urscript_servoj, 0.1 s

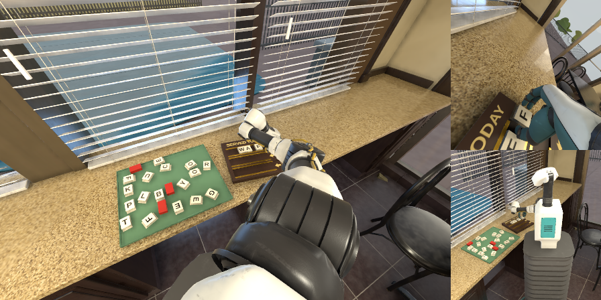R joints -2 59 63 27 -88 114, 216 -747 35, -1 -1 -100, -67 -75 1, 42, tips 15 18 124, 23 75 125, 6 76 125, -10 40 63, -22 40 55. Torso joints 442. Base. Head -56 46. Camera 35 -74 676, 39 -57 -72, -83 -56 0
servoj([-0.0380, 1.0252, 1.1053, 0.4674, -1.5443, 1.9853])
rq_move(142)
set_thumb([0.015, 0.018, 0.124])
set_index([0.023, 0.075, 0.125])
set_middle([0.006, 0.076, 0.125])
set_ring([-0.010, 0.040, 0.063])
set_little([-0.022, 0.040, 0.055])
set_torso([0.442])
set_base([0.000, 0.000, 0.0000])
set_head([-0.9776, 0.8004])

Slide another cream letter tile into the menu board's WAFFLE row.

servoj([-0.0377, 1.0252, 1.1106, 0.4675, -1.5492, 1.9876])
rq_move(140)
set_index([0.023, 0.076, 0.125])
set_ring([-0.010, 0.041, 0.065])
set_little([-0.022, 0.040, 0.057])
set_base([0.000, 0.000, 0.0001])
set_head([-0.9751, 0.7997])
